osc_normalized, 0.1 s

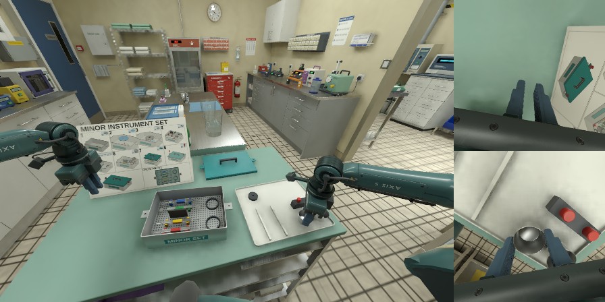R 358 -356 39, 0 0 -100, 78 -63 0, 46. L 562 337 124, 1 0 -100, 99 -11 1, 16. Base. Camera 116 -19 517, 81 -18 -56, -22 -98 0

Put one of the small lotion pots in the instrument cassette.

[0.003, 0.012, 0.056, 0.000, 0.000, 0.000, 0.18, 0.000, 0.000, 0.000, 0.000, 0.000, 0.000, 0.71, 0.000, 0.000, 0.000]
